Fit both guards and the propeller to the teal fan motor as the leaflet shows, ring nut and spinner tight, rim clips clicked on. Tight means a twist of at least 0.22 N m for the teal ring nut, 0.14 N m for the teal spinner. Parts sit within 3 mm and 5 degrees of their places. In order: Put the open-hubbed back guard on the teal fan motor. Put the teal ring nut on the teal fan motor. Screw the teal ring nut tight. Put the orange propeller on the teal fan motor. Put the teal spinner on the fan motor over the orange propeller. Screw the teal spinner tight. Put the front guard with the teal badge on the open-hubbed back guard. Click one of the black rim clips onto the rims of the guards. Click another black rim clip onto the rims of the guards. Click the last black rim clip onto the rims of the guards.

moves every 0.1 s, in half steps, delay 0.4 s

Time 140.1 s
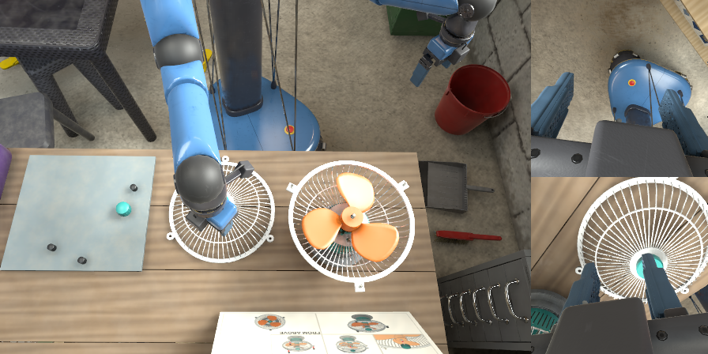C567 R470701309500600500417500555047e455662387 L609708409500600500417500444094e555674463

R406526528500474500500
R405526526500476502500
R405524524500482502500
R407522524
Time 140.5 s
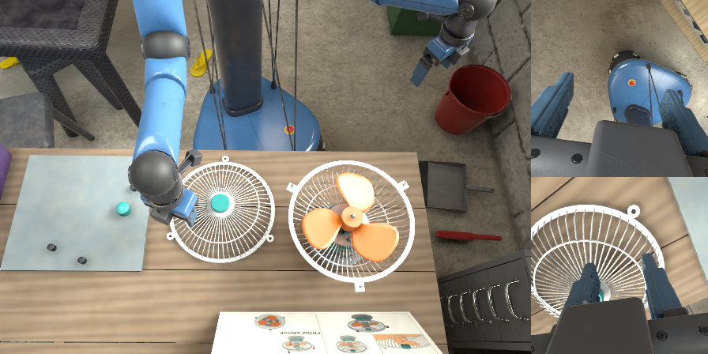C567 R449709316500600500405501532047e447666395 L609708409500600500417500444094e555674463

R417518521500496502500
R439514514
R462510508
hold
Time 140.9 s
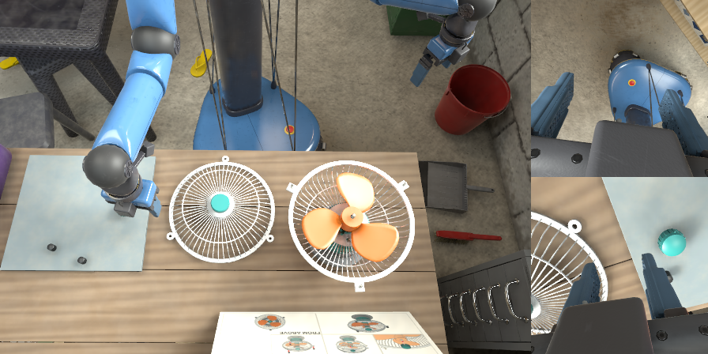C567 R431714321500600500402501518047e442668399 L609708409500600500417500444094e555674463

hold
hold
hold
R500516502
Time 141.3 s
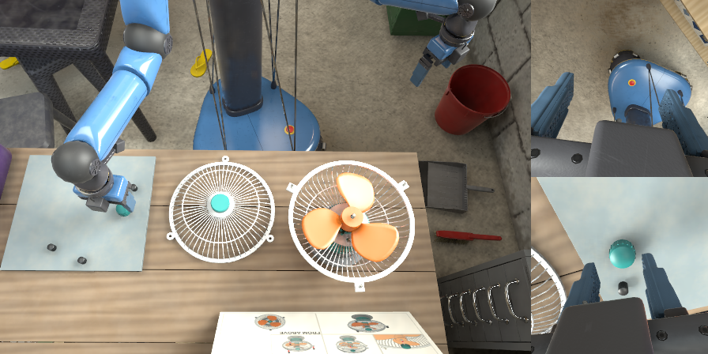C567 R417718324500600500401500516047e438668401 L609708409500600500417500444094e555674463

R500530502
R500532500
R500526500
R500522500
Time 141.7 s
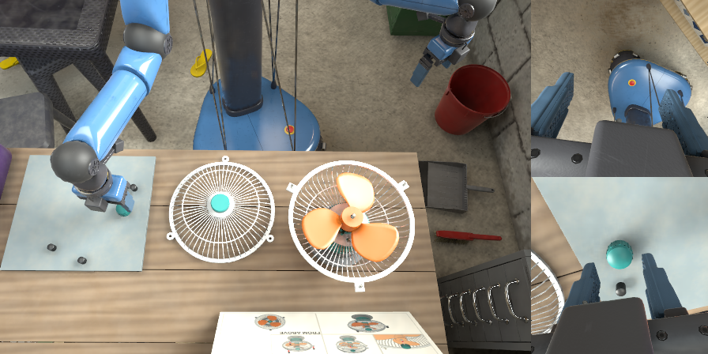C567 R416718324500600500401500516047e438668401 L609708409500600500417500444094e555674463

R500520500
R500512502
R500504502
hold
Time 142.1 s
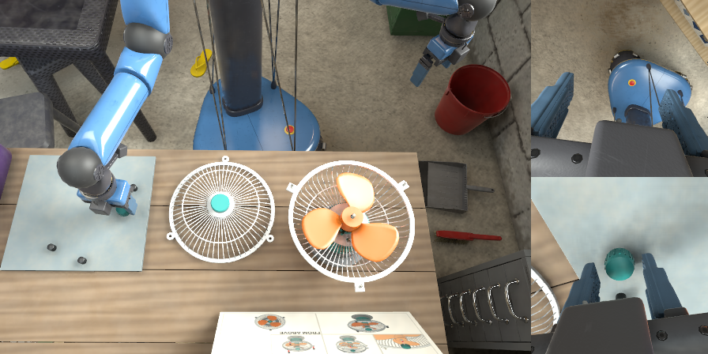C567 R416724325500600500401500516047e439668401 L609708409500600500417500444094e555674463

R500500500500502498460
R500498500500502498460
R500498500500500500460
hold
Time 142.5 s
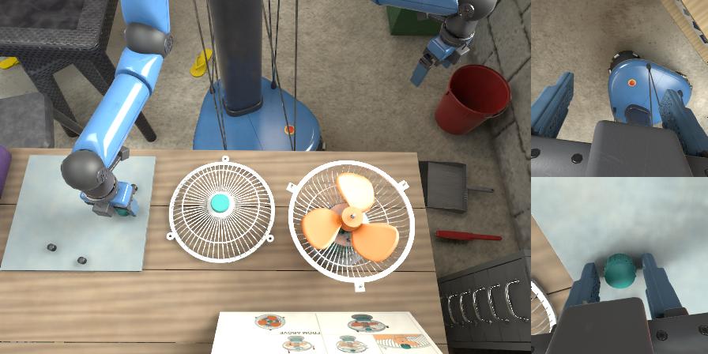C567 R416727325500600500401500516047e439668402 L609708409500600500417500444094e555674463

hold
R500500502500500500462
hold
hold
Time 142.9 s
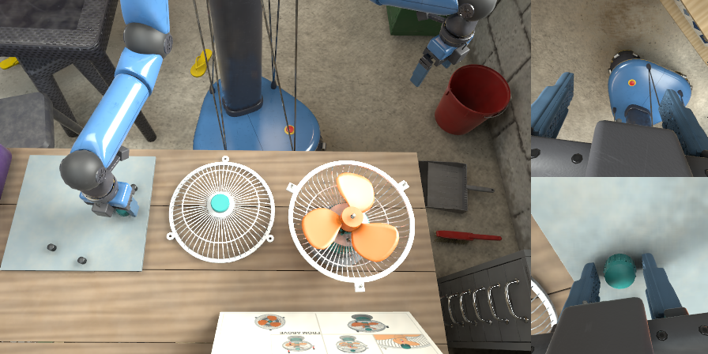C567 R416727324500600500401500517045e439668401 L609708409500600500417500444094e555674463

R500496500
R500480500
R500462500
R500458500
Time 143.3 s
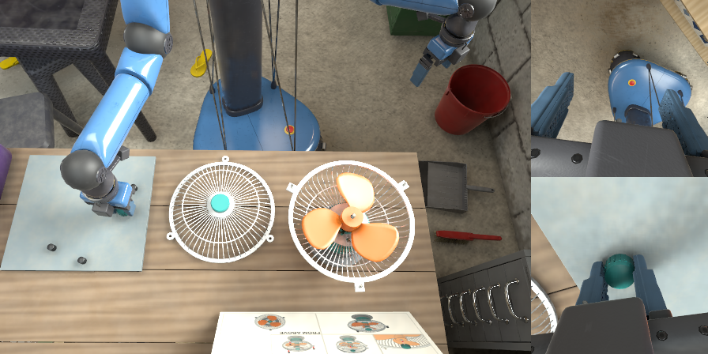C567 R417727325500600500401500517030e439668402 L609708409500600500417500444094e555674463

R500462500
R500476500
hold
hold
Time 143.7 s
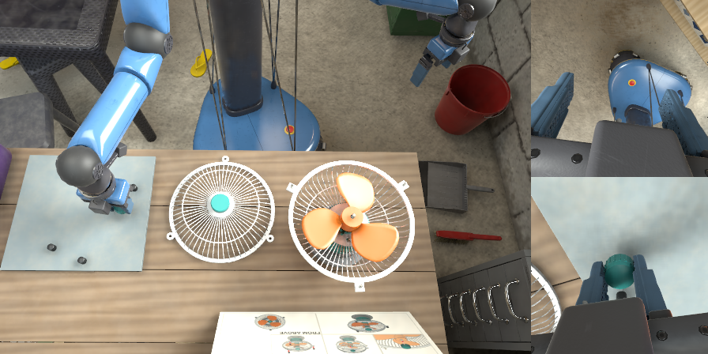C567 R417722325500600500401500517030e439668402 L609708409500600500417500444094e555674463

hold
R522494493500488500500
R549486487500476500500
R573482481500460500500
R591480476500446500500
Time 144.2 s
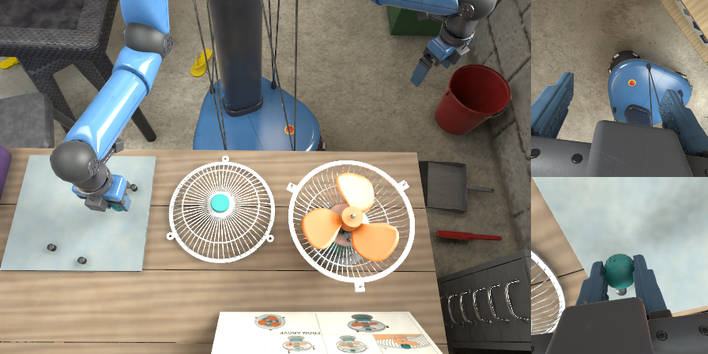C567 R417718325500600500401500517030e438668401 L609708409500600500417500444094e555674463

R599478474500436500500
R599476476500428500500
R597476476500420498500
R597474476500414498500
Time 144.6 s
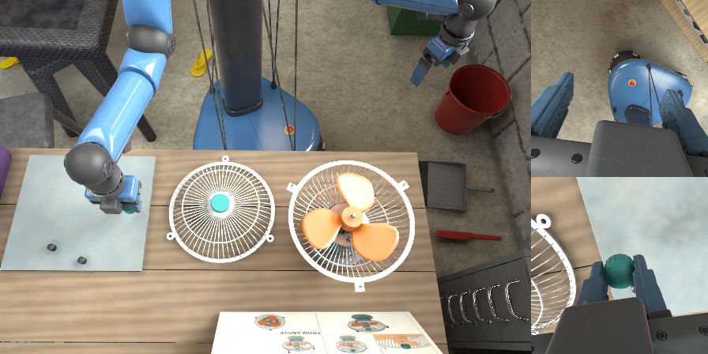C567 R429715321500600500400500492030e443668399 L609708409500600500417500444094e555674463

R595474478500410500500
R595470478500408500500
R593468478500408498500
R591468480500408498500
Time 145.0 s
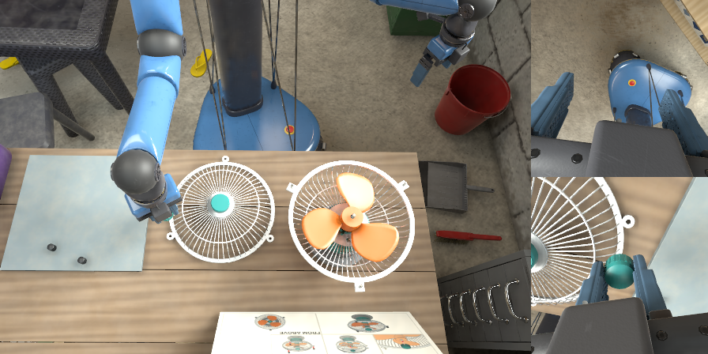C567 R451710315500600500421500439030e449665393 L609708409500600500417500444094e555674463

R587466482500408500500
R585462483500406500500
R585458485500406500500
R587456488500408500500
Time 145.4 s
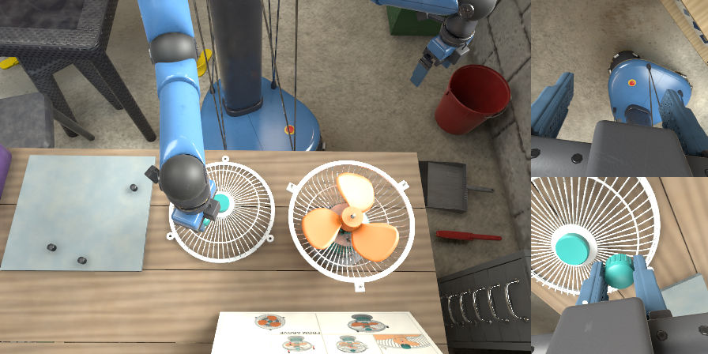C567 R470704311500600500472500404030e455662388 L609708409500600500417500444094e555674463

R590456492500408498500
R590456494500408498500
R594460498500410500500
R596464502500414500500
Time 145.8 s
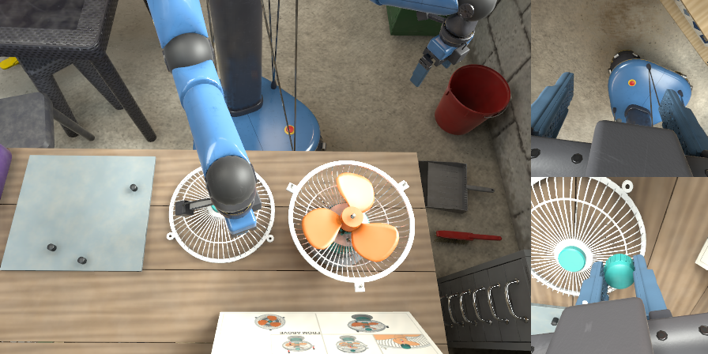C567 R489696307500600500543500410030e465656380 L609708409500600500417500444094e555674463

R600474504500418498500
R603484507500424498500
R601492510500434500500
R595498512500444498500
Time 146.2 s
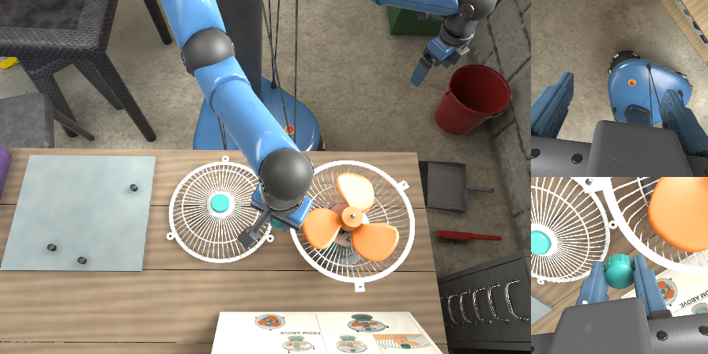C567 R512685305499600500594501467030e479645373 L609708409500600500417500444094e555674463

R577504511500460498500
R553506507498474498500
R524502502498488498500
R506500502
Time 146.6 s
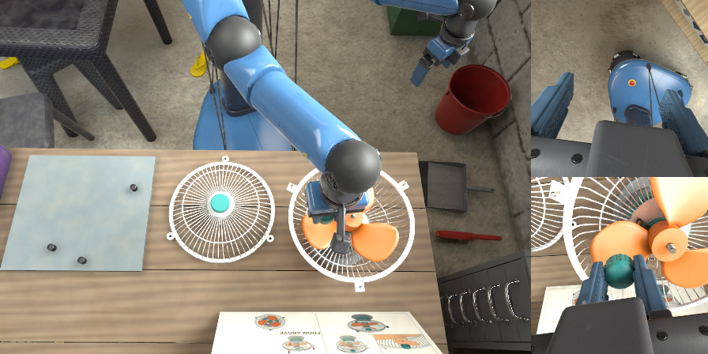C567 R532683306499600501599501516030e488637371 L609708409500600500417500444094e555674463

hold
R498500500500500500500
hold
R498508500
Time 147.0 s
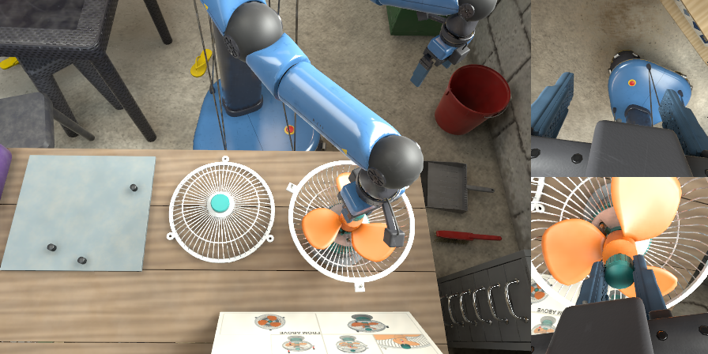C567 R545683308500600500592500538030e495630371 L609708409500600500417500444094e555674463

R498514500
R498516502
R500514500
R500512500
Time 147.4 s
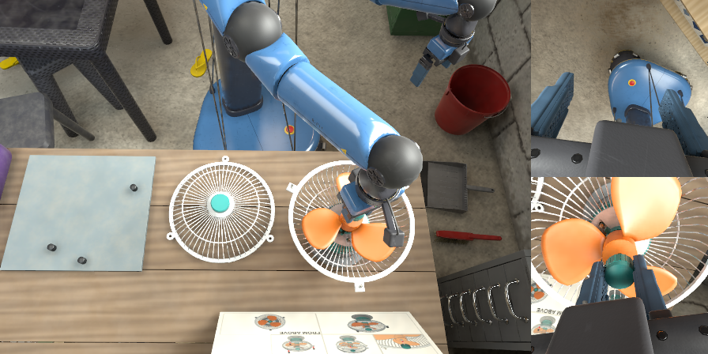C567 R545684308500600500592500538030e495630371 L609708409500600500417500444094e555674463

R500512502
hold
R498504502
hold
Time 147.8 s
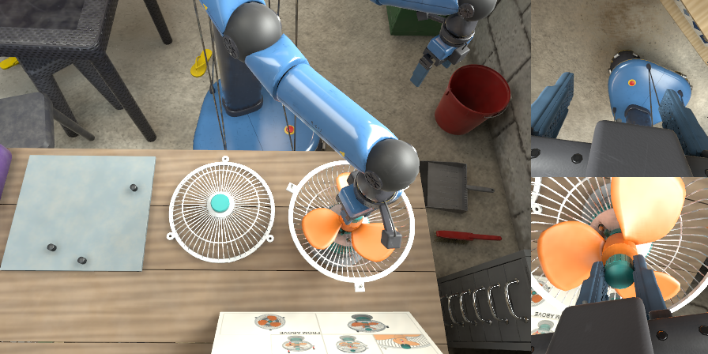C567 R545687308500600500593500538030e495631371 L609708409500600500417500444094e555674463

hold
R498502502500550500500
R498502502500598500500
R498500502502614500500
R498500502502616500500
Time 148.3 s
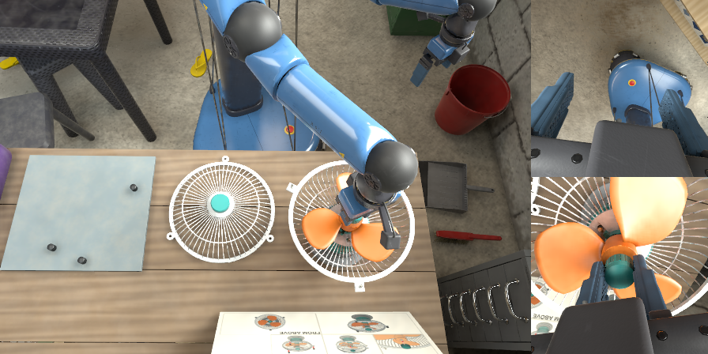C567 R545688308500600500593500538030e495631371 L609708409500600500417500444094e555674463

R498500500500614500500
R500500500500614500500
R500500500500616500500
R500500500500616500500
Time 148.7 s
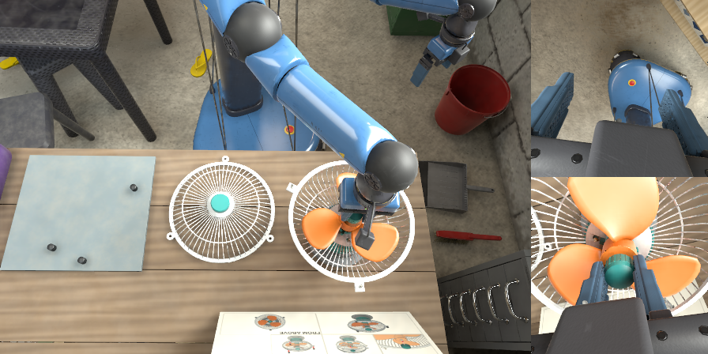C567 R545688308500600500598500480030e495631371 L609708409500600500417500444094e555674463

R498500500500614500500
R498500500500614500500
R498500500500614500500
R498500500500616500500
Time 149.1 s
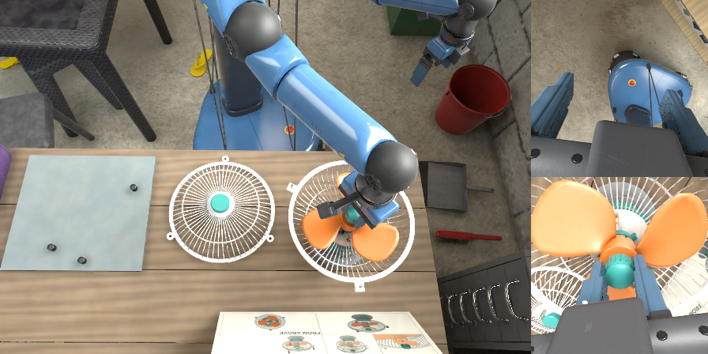C567 R545688308500600500546500411030e495630371 L609708409500600500417500444094e555674463

R498500500500616500500
R498500500500614500500
R498500500500614500500
R498500500500614500500
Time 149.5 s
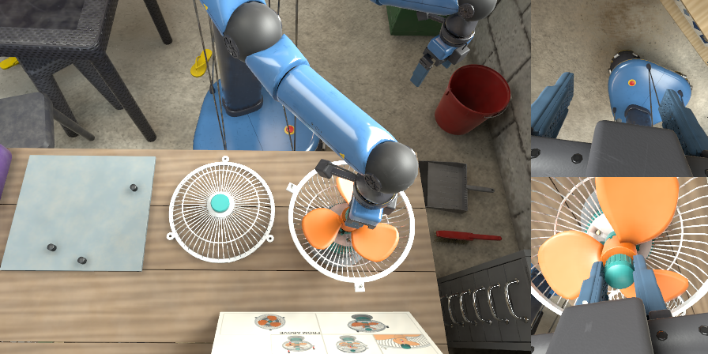C567 R545688308500600500461500408030e495630371 L609708409500600500417500444094e555674463

R498500500500616500500
R498500500500614500500
R498500500500614500500
R498500500500616500500
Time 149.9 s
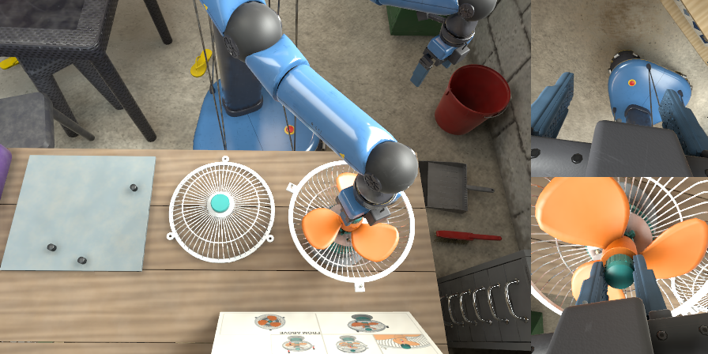C567 R545688308500600500404500472030e495630371 L609708409500600500417500444094e555674463

R498500500500614500500
R498500500500614500500
R498500500500616500500
R498500500500616500500
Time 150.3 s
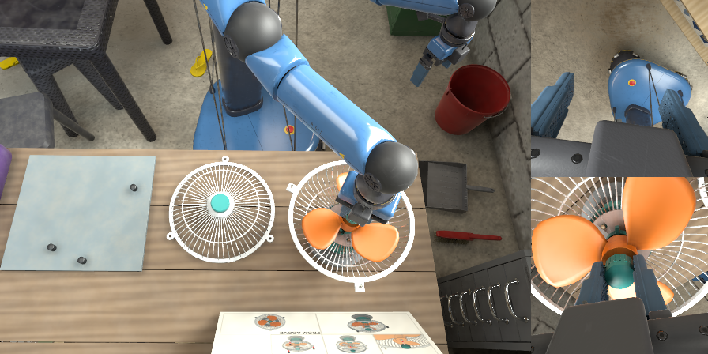C567 R545688308500600500425500566030e495630371 L609708409500600500417500444094e555674463

R498500500500614500500
R498500500500606500500
R498500500500566500500
R498500500500522500500
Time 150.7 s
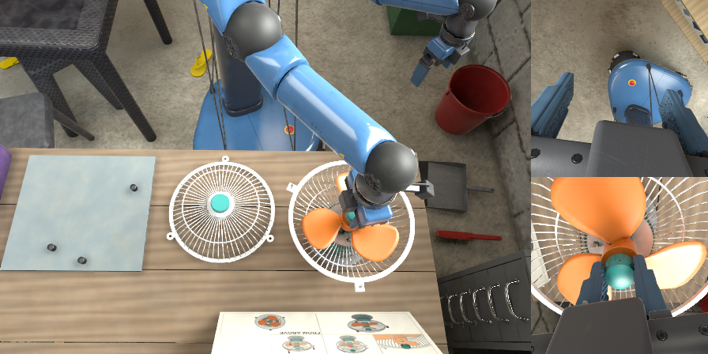C567 R545688308500600500492500600030e495631371 L609708409500600500417500444094e555674463

hold
R498500500500500500500
hold
R498500500500500500515
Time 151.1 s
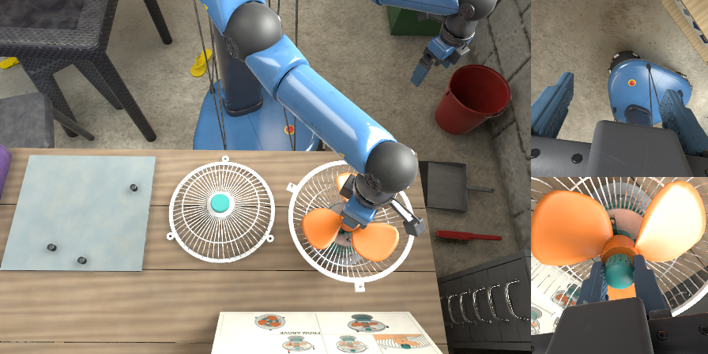C567 R545688308500600500560500580030e495631371 L609708409500600500417500444094e555674463

R498500500500500500512
hold
hold
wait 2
R500500502500492500500
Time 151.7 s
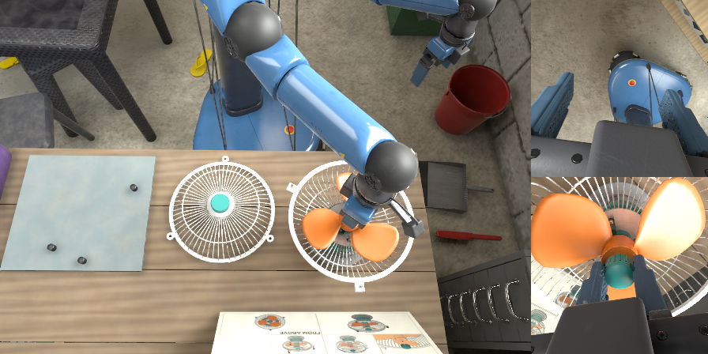C567 R545688308500600500561500579031e495631371 L609708409500600500417500444094e555674463

R500500502500450500500
R500500502500406500500
R500498500500388500500
R500498500500384500500
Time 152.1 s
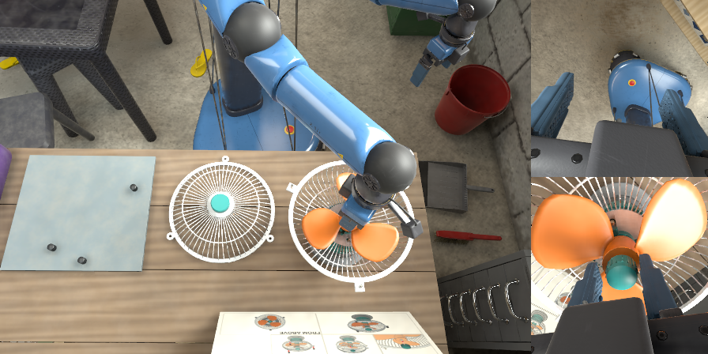C567 R544688308500600500559500581042e495631371 L609708409500600500417500444094e555674463

R500500500500384500500
R500500500500384500500
R500498500500382500500
R500498500500384500500
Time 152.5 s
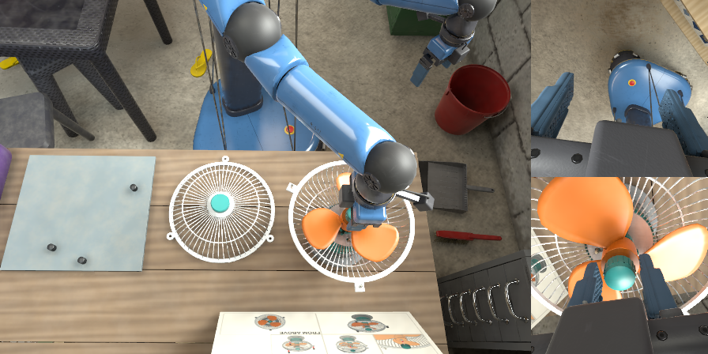C567 R545688308500600500483500599042e495631371 L609708409500600500417500444094e555674463

R500500502500384500500
R500500502500384500500
R498500500500384500500
R498500500500384500500
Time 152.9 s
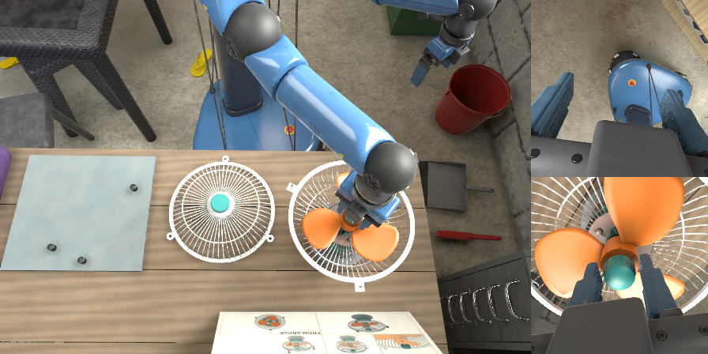C567 R545688308500600500418500558042e495631371 L609708409500600500417500444094e555674463

R500500500500384500500
R500500502500384500500
R500498502500384500500
R500500500500384500500
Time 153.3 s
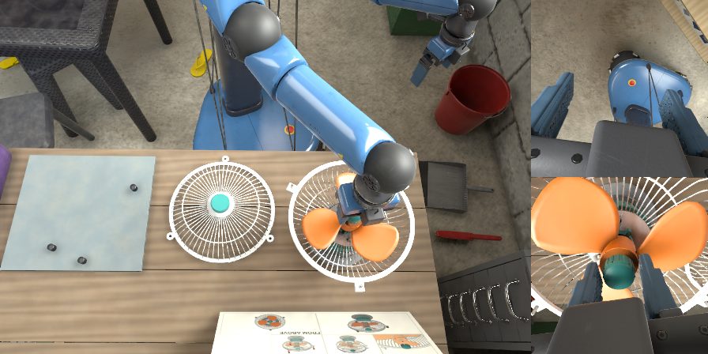C567 R544689308500600500404500472042e495631371 L609708409500600500417500444094e555674463

R500500500500384500500
R498498500498384500500
R500498500498384500500
R500500502500384500500
